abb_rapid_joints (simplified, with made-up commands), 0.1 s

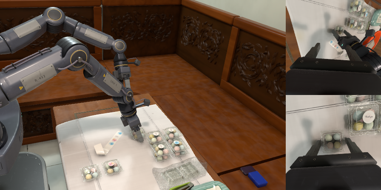R joints -22 80 -17 62 -21 26 37, 651 -33 19, 34 -1 -94, -4 -100 0, 84. L joints 15 66 28 57 -15 61 5, 635 101 157, 0 -53 -85, 0 -85 53, 85. Torso joints 229. Camera 257 -966 774, 35 80 -48, 93 -37 6
T_ROB_R: MoveAbsJ [-21.5,80.3,-16.8,62.4,-20.9,26.4,37.2], v10, fine, tool0;
T_ROB_R: g_MoveTo 84.4;
T_ROB_L: MoveAbsJ [14.6,66.3,28.3,56.6,-15.5,61.0,5.4], v10, fine, tool0;
T_ROB_L: g_MoveTo 85.3;
Set_torso [229.1];

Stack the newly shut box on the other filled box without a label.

T_ROB_R: g_MoveTo 80.4;
